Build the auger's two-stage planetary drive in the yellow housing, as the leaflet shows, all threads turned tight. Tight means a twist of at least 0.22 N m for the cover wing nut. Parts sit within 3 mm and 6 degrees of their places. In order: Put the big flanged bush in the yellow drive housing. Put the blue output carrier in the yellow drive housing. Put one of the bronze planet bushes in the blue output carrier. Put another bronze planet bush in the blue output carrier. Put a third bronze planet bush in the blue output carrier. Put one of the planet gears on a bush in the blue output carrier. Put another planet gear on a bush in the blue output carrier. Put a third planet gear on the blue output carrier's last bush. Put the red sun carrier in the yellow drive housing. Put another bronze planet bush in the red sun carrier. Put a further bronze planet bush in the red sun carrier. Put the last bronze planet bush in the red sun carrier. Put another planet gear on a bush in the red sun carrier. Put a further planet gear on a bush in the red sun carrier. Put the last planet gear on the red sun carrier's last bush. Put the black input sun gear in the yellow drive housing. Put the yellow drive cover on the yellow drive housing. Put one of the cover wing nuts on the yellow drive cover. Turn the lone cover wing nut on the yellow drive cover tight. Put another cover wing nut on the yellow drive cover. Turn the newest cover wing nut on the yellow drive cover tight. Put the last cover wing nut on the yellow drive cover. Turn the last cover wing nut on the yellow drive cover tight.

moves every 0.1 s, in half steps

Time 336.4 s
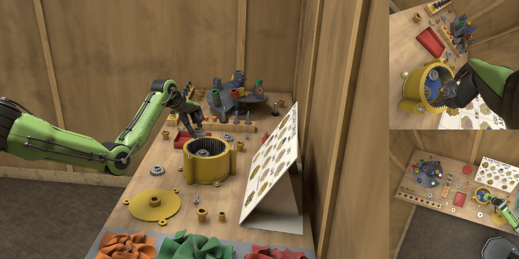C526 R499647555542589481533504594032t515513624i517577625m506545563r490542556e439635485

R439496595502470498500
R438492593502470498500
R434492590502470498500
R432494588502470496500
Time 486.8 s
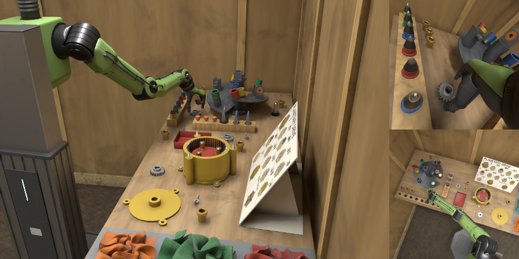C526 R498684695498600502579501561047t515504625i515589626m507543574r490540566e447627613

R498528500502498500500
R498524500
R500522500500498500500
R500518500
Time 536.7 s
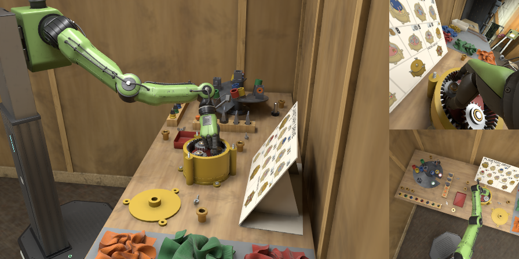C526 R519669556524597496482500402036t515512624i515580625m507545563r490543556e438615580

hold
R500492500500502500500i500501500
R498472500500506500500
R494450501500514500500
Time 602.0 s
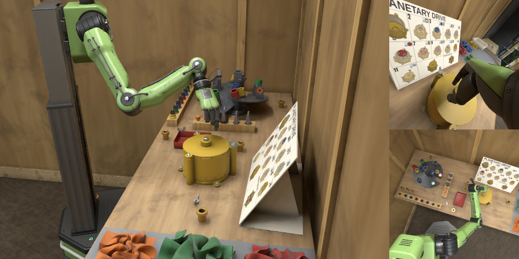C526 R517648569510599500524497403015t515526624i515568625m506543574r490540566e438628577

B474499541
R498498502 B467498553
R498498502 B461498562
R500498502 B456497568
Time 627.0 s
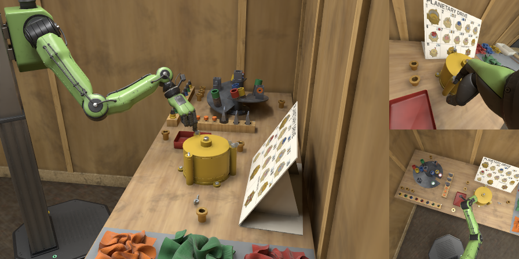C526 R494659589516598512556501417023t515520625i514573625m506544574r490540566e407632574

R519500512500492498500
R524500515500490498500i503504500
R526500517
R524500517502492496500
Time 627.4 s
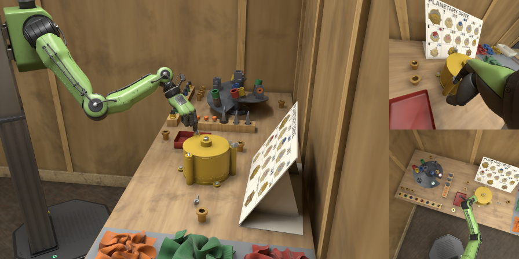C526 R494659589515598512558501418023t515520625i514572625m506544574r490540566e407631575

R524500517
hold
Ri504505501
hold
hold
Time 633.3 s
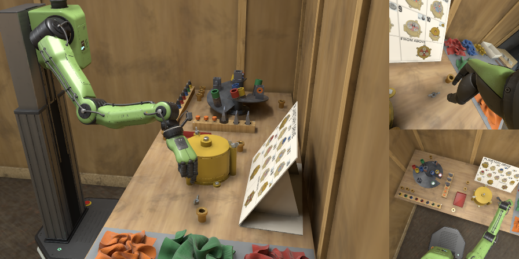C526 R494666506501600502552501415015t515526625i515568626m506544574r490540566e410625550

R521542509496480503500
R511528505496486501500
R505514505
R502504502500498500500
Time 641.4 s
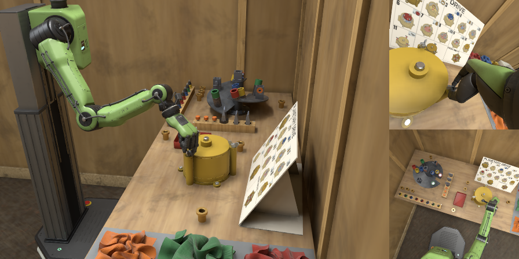C526 R493659538500600500576500435009t515531624i515565626m507544563r490543556e405636562

Rt500490500i500510499m500499507r500499505
Ri500507500m500499509r500498506
Rt500495500r500498506
Rm500500505r500499505
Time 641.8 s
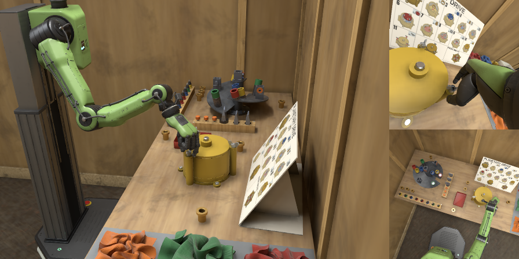C526 R493659538500600500576500435022t515521624i515574626m507543571r490540562e404636562

R490496501500502500500
R468494500500508500500
R455494506500508500500r500500501
R454498516
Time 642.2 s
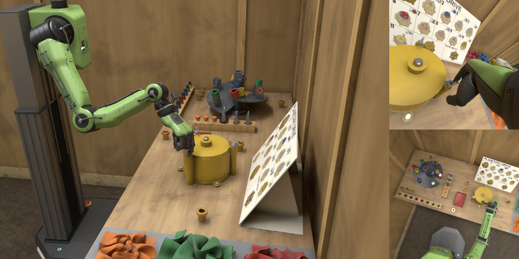C526 R487658539500600500574500432024t515521624i515576626m507543574r490540565e400638561

R468500528500498500500
R487500539500488500500i500495499
R511500540500484500500i500494499
R530500530500484500500i500493499
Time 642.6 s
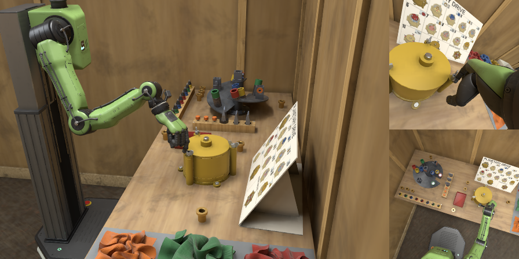C526 R484658545501600500578500437024t515520624i514576625m507543574r490540566e397641563

R543500514500488500500i501494499
R547500492500496500500
R536504472500504500500i501500500
R517504460500512500500i501504501
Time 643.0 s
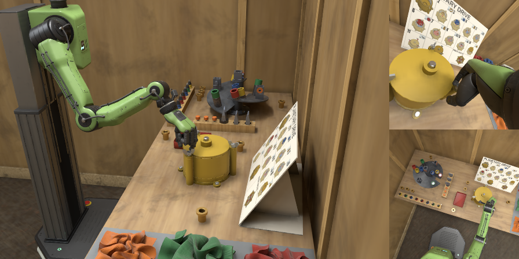C526 R492658544501600500579500439019t515520624i515567624m507543574r490540566e403638564

R491502461500516500500i500506501
R470502470500516500500i499507501
R457502488500512502500i499505501
R454502510500504502500i499502501
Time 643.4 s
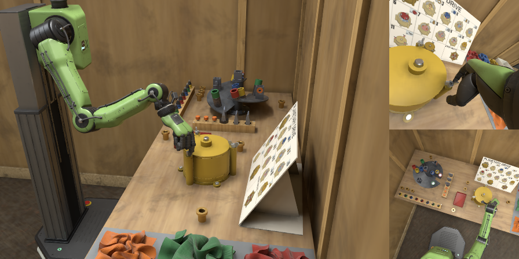C526 R488658539501600500573500432024t515521624i516576625m507543574r490540566e400638561

R466500530500496500500i499499500
R486500543500488500500i499496500
R511500540500484500500i499494499
R530500530500484502500i500493499
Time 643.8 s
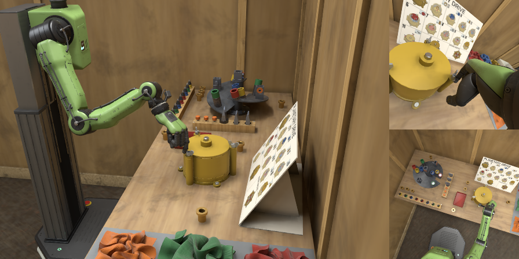C526 R484659545501600500577500437024t515520624i513577626m507543574r490540566e397641563

R545500512500488500500i501494499
R547500492500496500500i501495500
R536504474500504500500i501500500
R517504460500512500500i501503501
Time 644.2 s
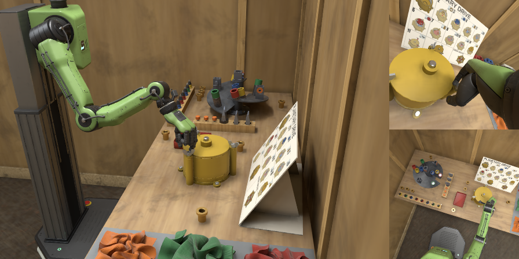C526 R491658544500600500579500439020t515520624i515567624m507543574r490540566e403638564

R493502459500516500500i500506501
R470502468500516500500i499507501
R455502490500512500500i499505501
R454500512500504500500i499502500
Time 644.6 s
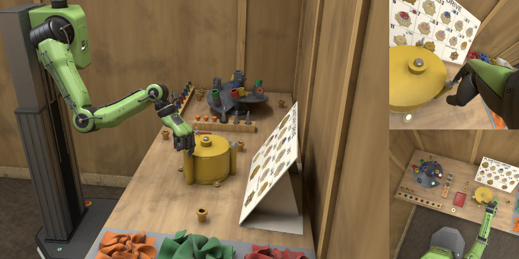C526 R488659539501600501573500432024t515521624i516576626m507543574r490540566e400638561

R466500528500496502500
R487500541500488502500i499496499
R511500542500482500500i500494499
R530500530500484500500i500493499
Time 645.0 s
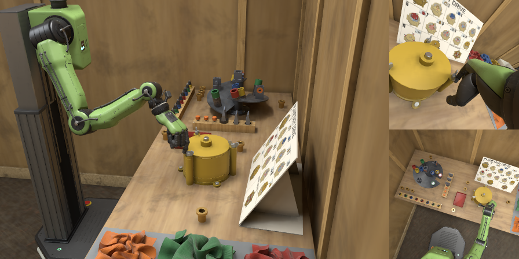C526 R484659545500600500578500437025t515520624i513577625m507543574r490540566e397641563

R545500512500490500500i501494500
R547500492i501495500
R538502475500504500500i501500501
R517504460500512500500i501503501
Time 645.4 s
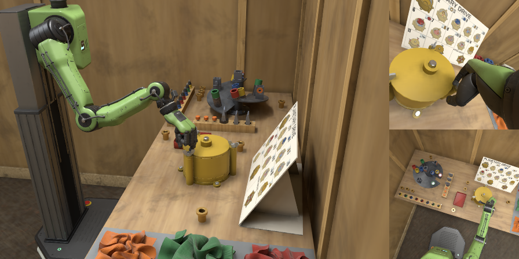C526 R492659544500600500579500439020t515520624i515567625m507543574r490540566e403638564

R491502459500516500500i500505501
R468500470500516500500i499506501
R457500490
R454502512i499502500
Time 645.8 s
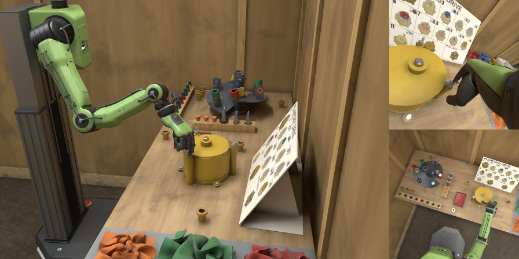C526 R488659539501600500573500432024t515521624i516576626m507543574r490540566e400638561

R466502528500496500500i499499499
R487500541500488500500i500496499
R511498540500484500500i500494499
R530498530500484500500i501493499
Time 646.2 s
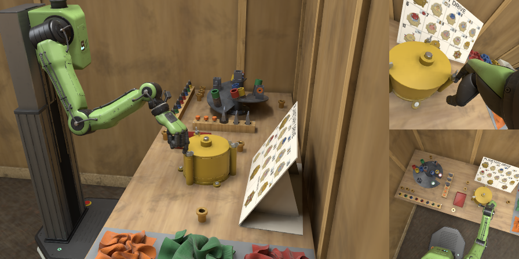C526 R484659545501600500578500437024t515520624i514577625m507543574r490540566e397641563

R543500512500490500500i502494499
R543500491
R535502482500500500500
R518502486500502500500i500504501
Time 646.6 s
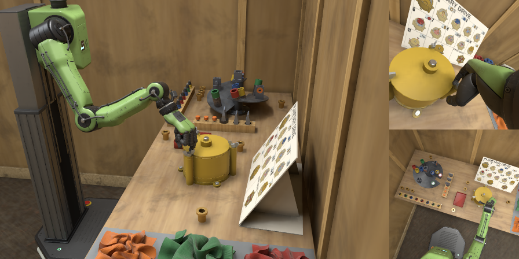C526 R491659545500600500580500440020t515520624i516567624m507543574r490540566e403639565

Ri500505502
Ri499506502
Ri499505501
Ri499505500
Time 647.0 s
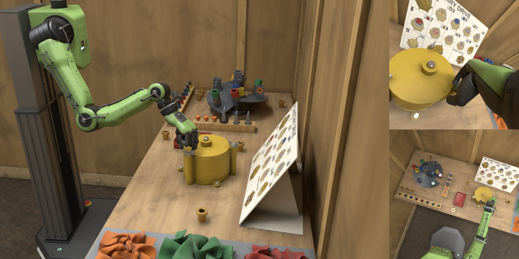C526 R492659544501600500580500440021t515521624i516571626m507543574r490540566e403638564

R502500498
R501500494500502500500i499505500
R501500490500504500500
R500500488500504500500
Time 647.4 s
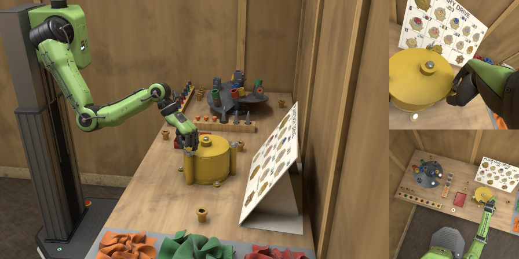C526 R492659543501600500579500439023t515521624i515574625m507543574r490540566e403638564

R498500488500504500500
R496500487500504500500
R496500487500506500500
R494502487500506500500
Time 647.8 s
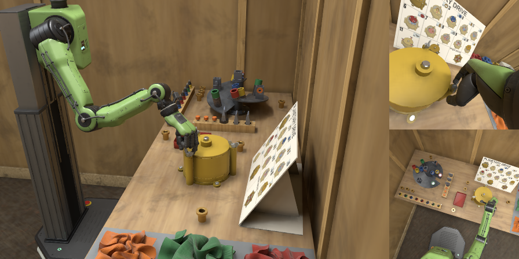C526 R491659541501600500577500436023t515521624i515574625m507543574r490540566e403638563

R491502489500506502500
R489500491
R487500492500504500500i499501501
R487500494500504500500
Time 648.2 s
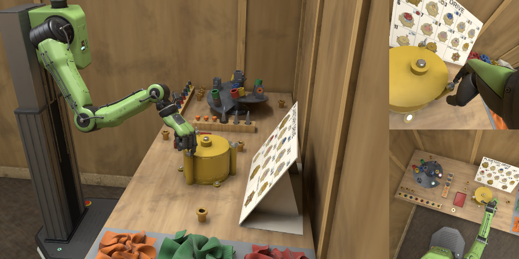C526 R490659539500600500575500434024t515521624i515576626m507543574r490540566e402638562

R486500496500504500500i499498500
R486500498500504500500
R486502502i500496499
R485500504
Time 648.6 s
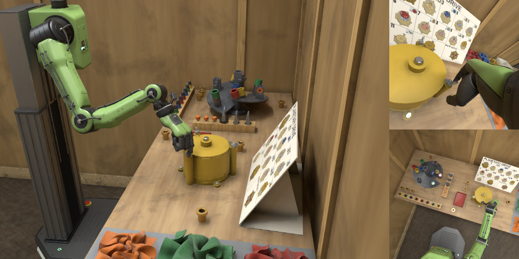C526 R487659539501600500574500432024t515521624i514577626m507543574r490540566e400638561

R485500506i500495499
R487500506
R489500509i500494499
R491500511i500493499
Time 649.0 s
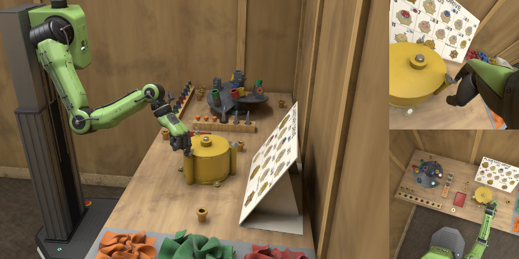C526 R485659540501600500573500432025t515520624i514578626m507543574r490540566e398639561

R490500513500498502500i501491499
R490500513500496502500i501490499
R498498502500500500500i501488499
Ri502486499
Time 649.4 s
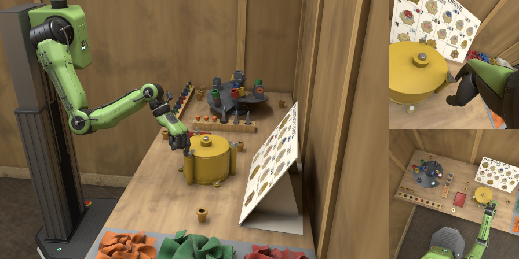C526 R485659541500600500574500433025t515520624i514579626m507543574r490540566e397640561

Ri502486498
R498500504i502487498
Ri502487498
Ri502487498
Ri501486498
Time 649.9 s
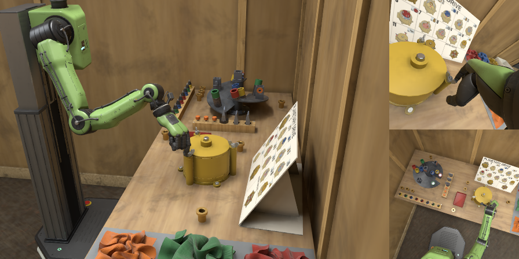C526 R485659540501600500574500432024t515520624i515576626m507543574r490540566e398639561

R490500513500498500500i501486498
R483500522500496500500i502485498
R483500522
Ri503482497
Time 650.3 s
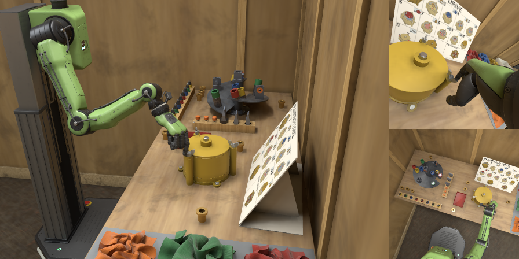C526 R483659542501600500575499434026t515520624i514580626m507543574r490540566e396640561

Ri503478496
R493500511i503477496
Ri503475495
Ri503474495
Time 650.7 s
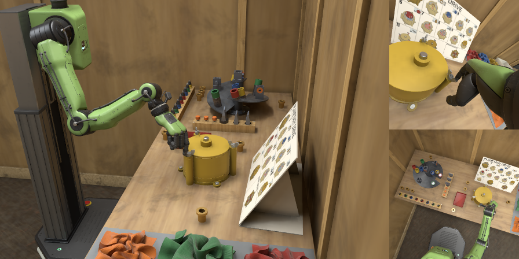C526 R483659542501600500575499433026t515520624i514580626m507543574r490540566e396640561

Ri503473494
Ri503472494
Ri504472493
Ri504471493
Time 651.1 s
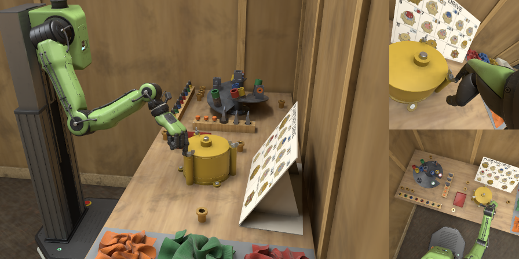C526 R483659542501600500575499434025t515520624i514578625m507543574r490540566e396640561

R494500513i505471493
R494500515502498502500i505471493
R493500519500496502500i505471493
R491500525
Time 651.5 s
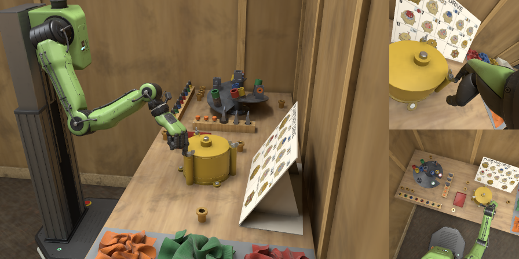C526 R483659542500600500575500434024t515520624i514577625m507543574r490540566e396640561

R491500525502496500500i504470492
Ri505469492
Ri506467491
hold
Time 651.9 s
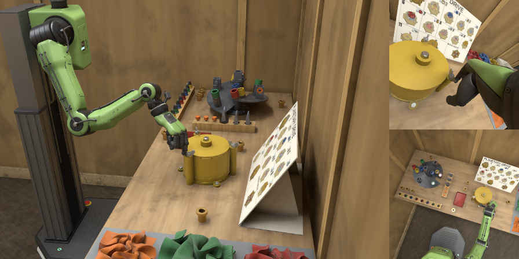C526 R483659542501600500576499435025t515520624i514578626m507543574r490540566e395641562

Ri505466490
Ri505466490
hold
hold
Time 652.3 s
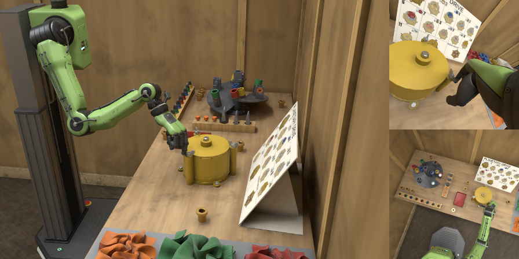C526 R483659542501600500576499435025t515520624i513577625m507543574r490540566e395641562

R504488502500504500500t500493500i506473493
R513472490500508500500t500491500i506475494
R533448492500504500500i504480494
R556430505500494500500i502489496
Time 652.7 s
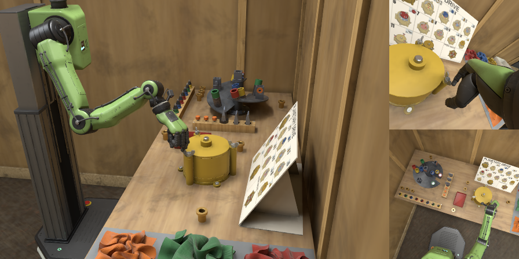C526 R486654540500600500573500432023t515513624i518559622m507543574r490540566e400638560

R577432510500486500500i499507501
R590442507500482500500i497522505
R586446507500482500500i496523505
R573448509500482500500i497516502
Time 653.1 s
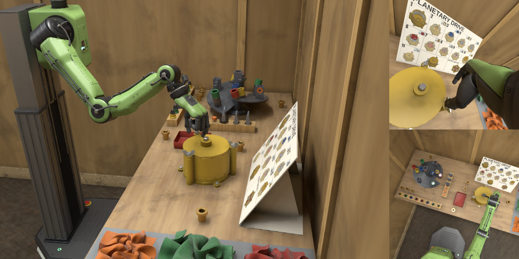C526 R503641542499600501580501441032t515512624i516575625m507543574r490540566e418627564

R555458513500486498500
R539470511498490498500
R519486507
R508496503500498498500
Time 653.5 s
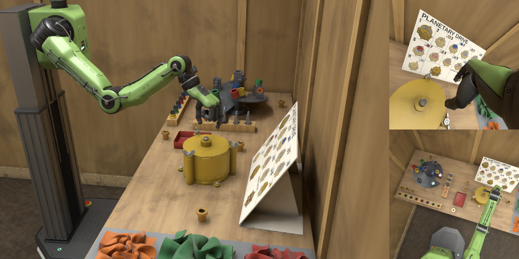C526 R511635544500600500585500447036t515511624i515582625m507543574r490540566e426621566

hold
R500500502500500500500
hold
hold
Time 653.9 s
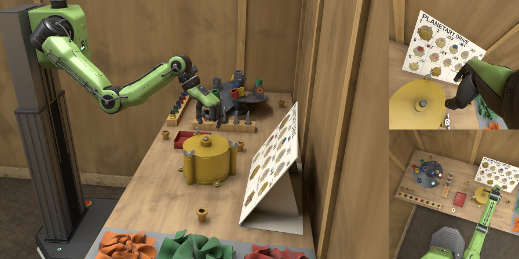C526 R512635544500600500585500447036t515511624i515582625m507543574r490540566e426621566

hold
hold
hold
hold
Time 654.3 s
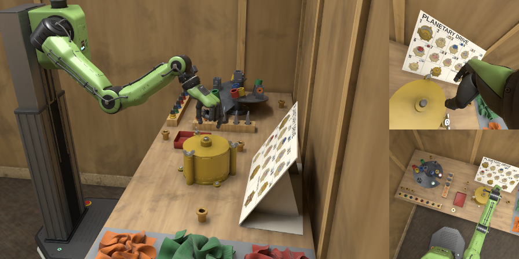C526 R512635544500600500585500447036t515511624i515582625m507543574r490540566e426621566

done
